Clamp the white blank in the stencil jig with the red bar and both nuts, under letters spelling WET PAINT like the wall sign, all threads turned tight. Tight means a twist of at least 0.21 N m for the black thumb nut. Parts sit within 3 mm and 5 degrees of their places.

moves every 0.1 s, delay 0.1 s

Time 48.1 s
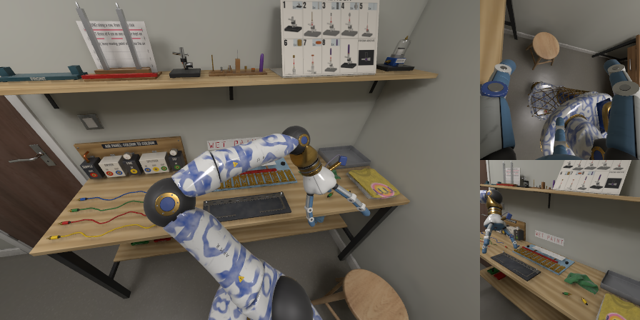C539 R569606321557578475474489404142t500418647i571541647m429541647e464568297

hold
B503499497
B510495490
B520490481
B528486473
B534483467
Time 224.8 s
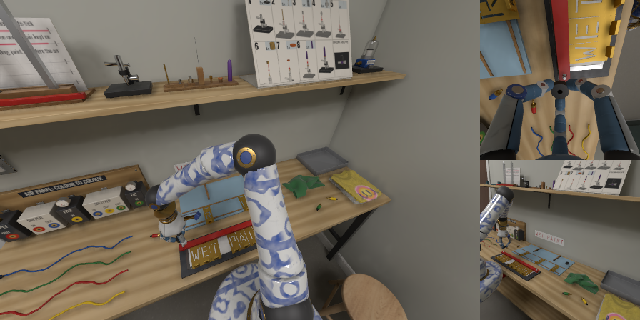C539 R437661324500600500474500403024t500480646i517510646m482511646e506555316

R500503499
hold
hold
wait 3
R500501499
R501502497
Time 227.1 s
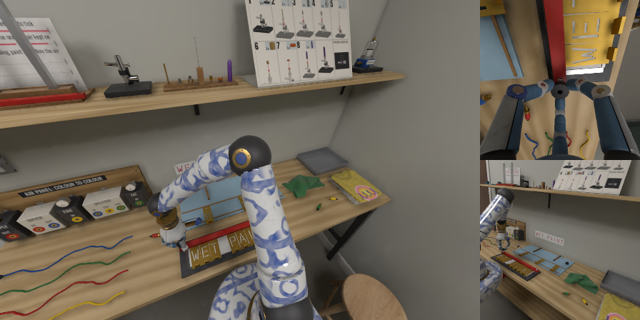C539 R438667322500600500474500403024t500481646i517510646m482511646e503556317

R499500502
R499501501i491494496m510494496
R498501499t500506498i494496497m507495497
R499500498t500507497i493495496m508495496
R500501497i492494496m509494496
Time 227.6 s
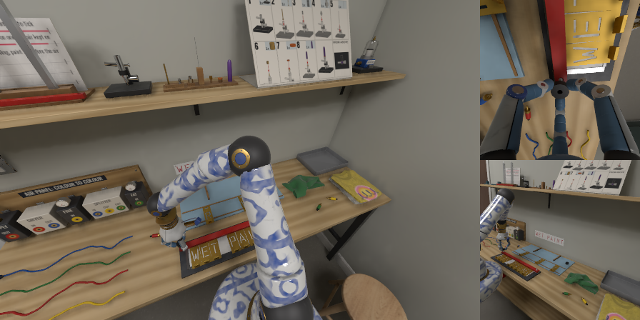C539 R437667322500600500474500403024t500480647i517510646m482511646e503557318

R501501497
R503500498t500508497
R503501499t500509496i490494496m510494495
R503501500
R502500502
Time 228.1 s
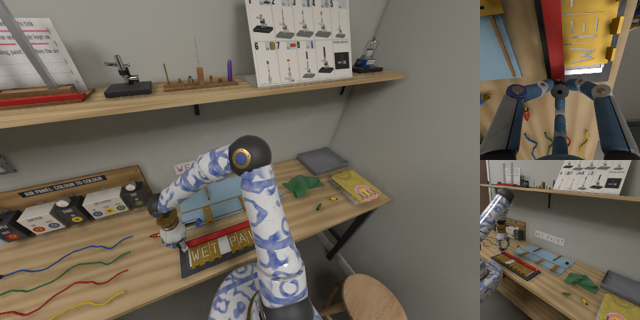C539 R438667321500600500474500403024t500481646i517510646m482510646e504556317

R502501503m510493495
R500501503t500508497i491494495
R499500503
R498501502i490493495
R497501501i491494496m509494496
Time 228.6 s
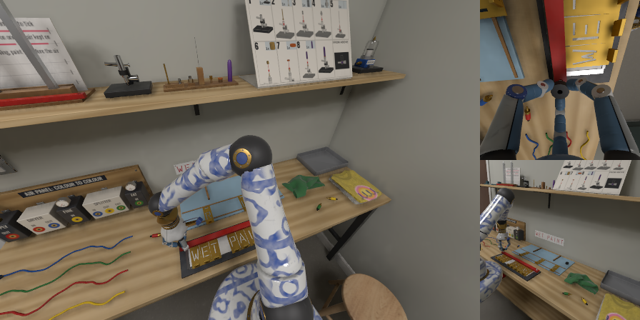C539 R438667323500600500474500403024t500480646i517510646m482510646e504556317

R498500499
R500500498m510494495
hold
hold
R500501499m509494496
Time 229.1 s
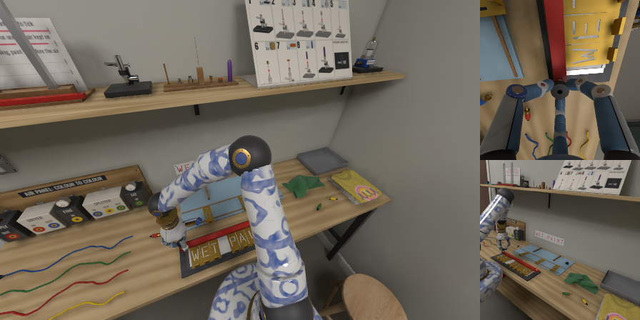C539 R438667322500600500474500403024t500480646i517510646m482510646e504556317

hold
Ri490494495m510493495
R500502500
R500503500
R500504500
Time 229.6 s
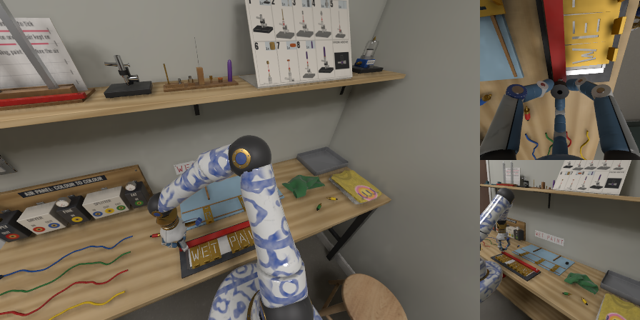C539 R438667322500600500474500403024t500480646i517510646m482510646e503556317

R500505500
R500500500
R500499500
hold
hold
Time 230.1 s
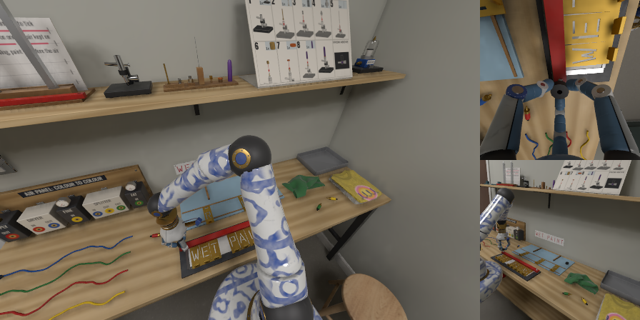C539 R438667322500600500474500403024t500480646i517510646m482510646e503556317

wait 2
R500501501500501500500i491494496
R499501502
R498500502
R497501501
R498501498i493495497m508495496
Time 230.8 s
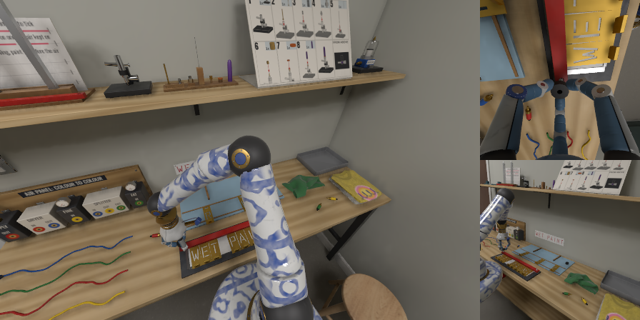C539 R437667323500600500474500404024t500480646i517510646m482510646e503557318

R499500497t500507497i494496498m507495497
R500501497t500508497i492496497m508495496
R501501497t500509496i491495496m509494495
R503500497i490494496m510494495
R504501498
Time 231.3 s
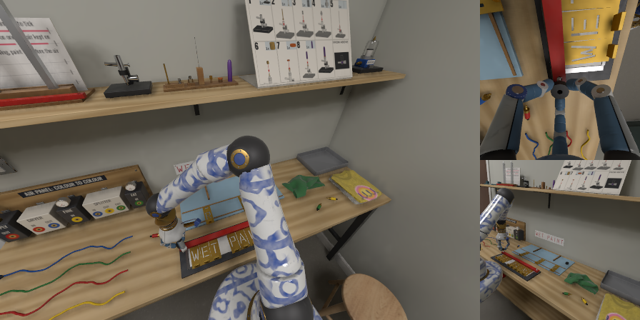C539 R437667321500600500474500404024t500480646i517510646m482510646e503556317

R504501499
R503500501m510493495
R503501502
R503501503
R502501504t500508497i492494496m509494496
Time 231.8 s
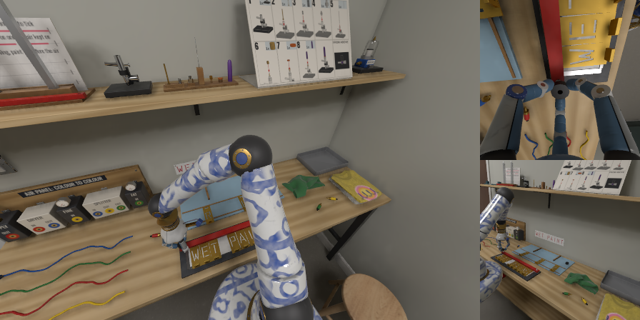C539 R438667321500600500474500404024t500481646i517510646m482511646e504556317

R500501504i490493495m510493495
R499500503
R497500503t500508497i492495496m508494496
R497500502t500507497i494496497m506495497
R496501501i493495496
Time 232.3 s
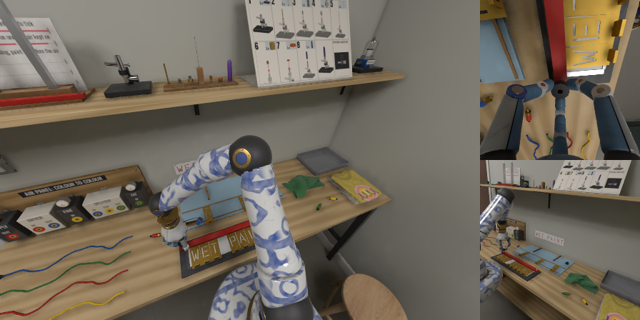C539 R438667323500600500474500404024t500481646i518510647m483511646e504556318

R496501500t500507497i490494496m507493497
R498501498t500508497i488494495m508493496
R500501497
Ri487495495
Rt500509496
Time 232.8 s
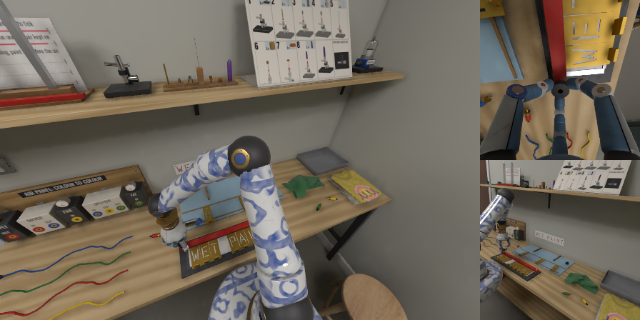C539 R438668322500600500474500404024t500480647i518509646m483509646e503557317

Rm509496496
hold
hold
R499502499
R499503499
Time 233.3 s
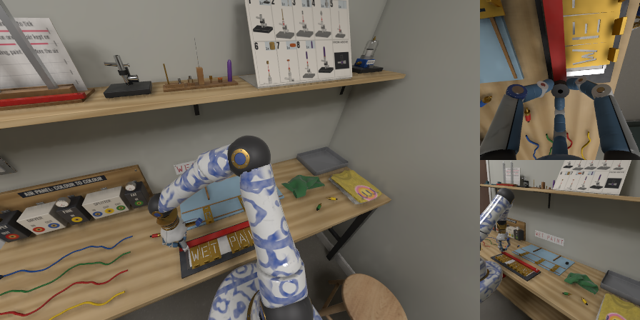C539 R438668322500600500474500404024t500481646i518509646m483509646e503557317

R499504499
R499504499
R499504498
R499504498500499500500i487496495m507498497
R499500500500500500500
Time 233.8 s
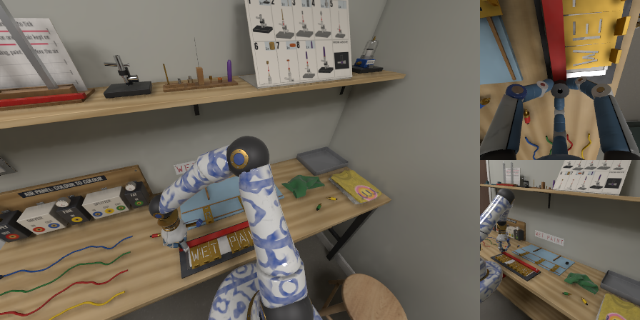C539 R438669322500600500474500404023t500480646i519509646m484508645e502557318

R499499499
hold
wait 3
R499500499499499500500
hold
R499501499
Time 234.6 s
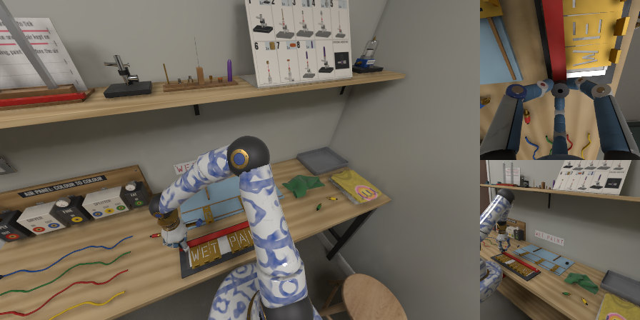C539 R438669322500600500473500404024t500480646i519509647m483509645e503557318

hold
R499502499i486496494m508499498
hold
R499503499
hold
R500500500
R499500500
R499501499
hold
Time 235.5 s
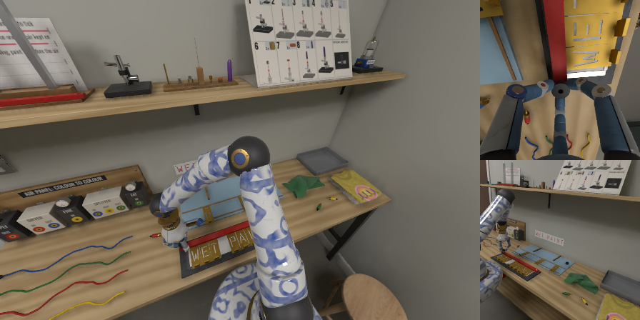C539 R438669322500600500474500403023t500481646i518510646m483510646e503557318

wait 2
R499501499500504500500
R499501499501522500500t501509496i485494493m509498497
R499501499501542500500
R500501499501551500500t501510496m509497497
R500500499500553499500
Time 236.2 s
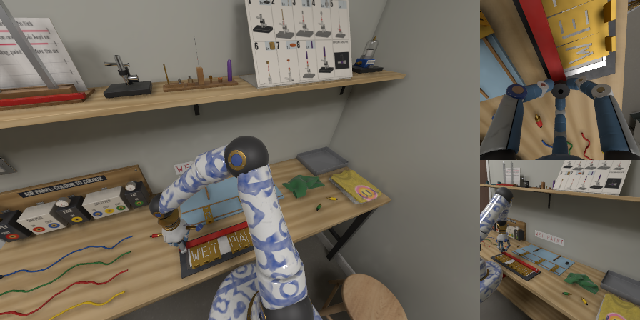C539 R438669322500600500453500412023t500481646i519509646m484510646e501555315

R500500498500553499500t501510496
R499501498501553500500
R499501498501553500500
R499500498500553500500
R499500499500553500500
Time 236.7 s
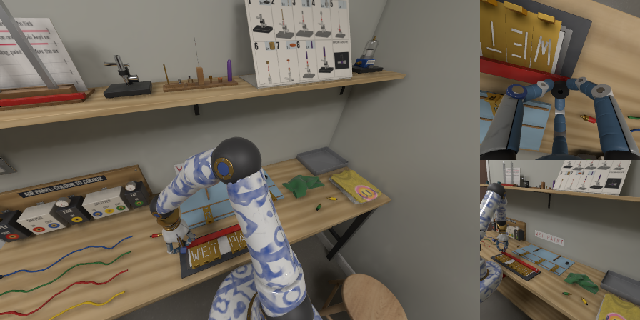C539 R438669322500600500400500492023t500481646i518509646m483510646e496551306

R499501499501553499500
R498500499501553499500
R498500499501553500500
R498501499501554501500e494498491
R498500499500554500500
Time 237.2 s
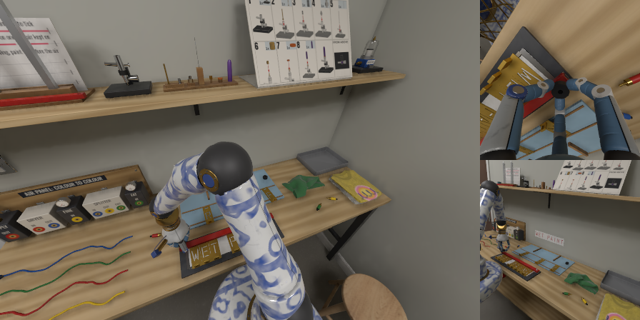C539 R438669322501600500439500579023t500481646i517510646m482510646e491549299

R498500499500553500500
R498500500501553500500t501508496m512497495
R498500500501553500500
R498500500501553500500
R498500500501553500500
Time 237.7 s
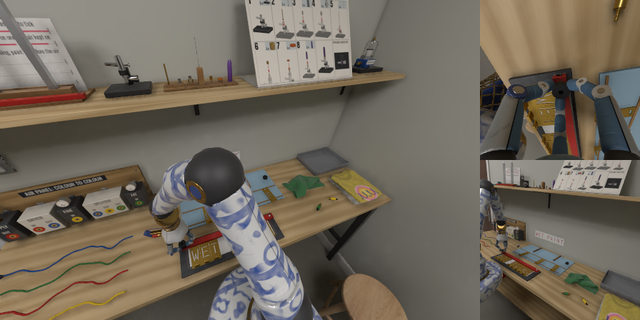C539 R438669322501600500535500594023t500482646i517511646m482511646e487548294

R498500501501553501500
R499500501501553501500
R499500501501549500500t501506498i489495495m509497497
R499500501500531500500t500502499i496498498m503499499
R499500501500511500500t500499500i500501500m499500500
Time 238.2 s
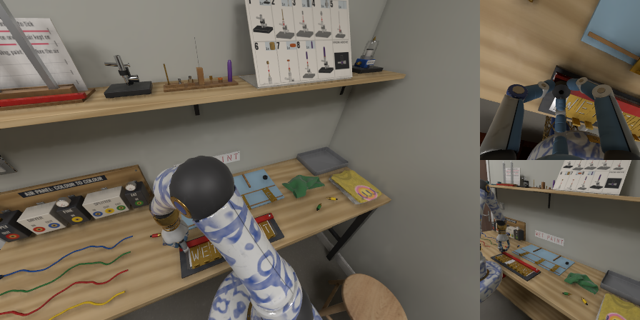C539 R438669322500600500599500514024t500482646i518511646m483512646e483548288

Ri500501500m499500500
R500500500t500498500i501501500m498501500
Rt500497500i502501500m498501500
Rt500496500i503502500m497502500
hold
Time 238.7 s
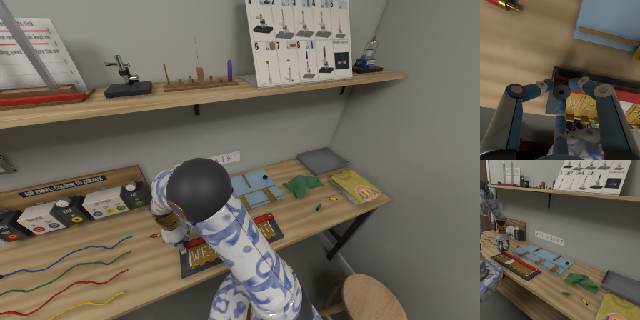C539 R438669322500600500600500504030t500479646i520513647m480513646e483549287

Rt500496500i502500500m498500500
hold
Rt500497501m499499500
hold
R501500501501496500500
R501500501500478500500
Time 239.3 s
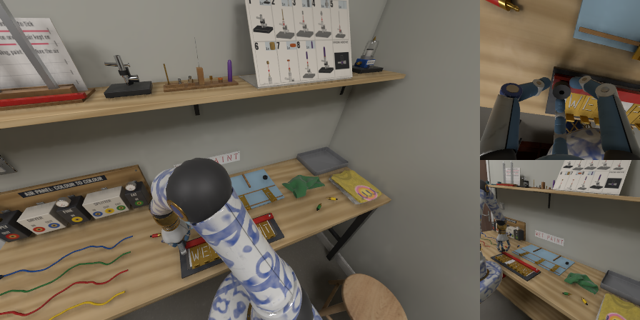C539 R438669322500600500600500504036t500474647i523513647m478513646e483549287

R501500500499458500500
R501500500499449500500
R500500500500448501500
R500500500500448501500
R500500500499448500500e509501514
